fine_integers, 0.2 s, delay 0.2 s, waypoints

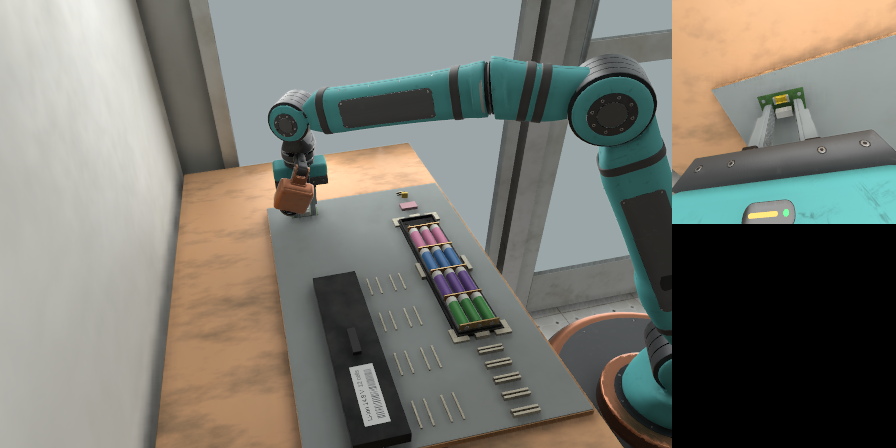R 606 -614 26, 0 0 -100, -92 39 0, 28. Camera 993 235 648, -39 -71 -58, -86 51 -6
60638,-61396,2571,-17407,26150,-26,2801

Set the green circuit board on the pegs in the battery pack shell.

60659,-61381,3482,-17415,26159,20,0
